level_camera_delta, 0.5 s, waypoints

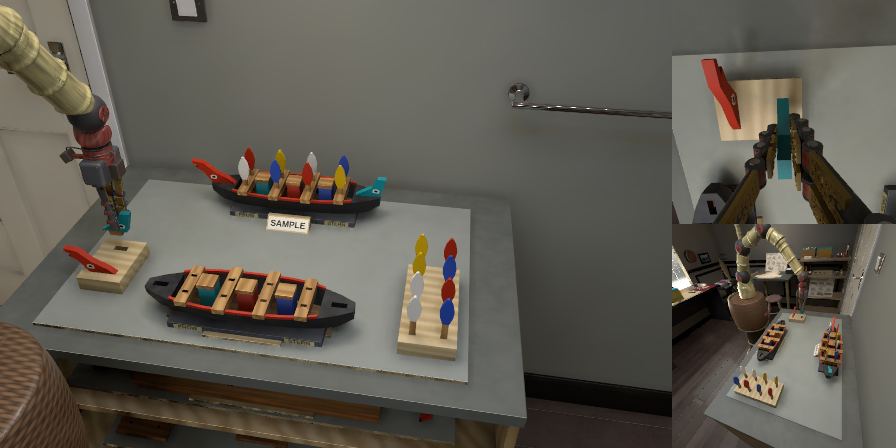R -529 835 1162, 0 100 -1, 18 1 98, 14. Base. Camera 966, -1 59 81, 100 1 0

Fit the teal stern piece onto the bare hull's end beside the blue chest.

R543467480500500500494 B500500500
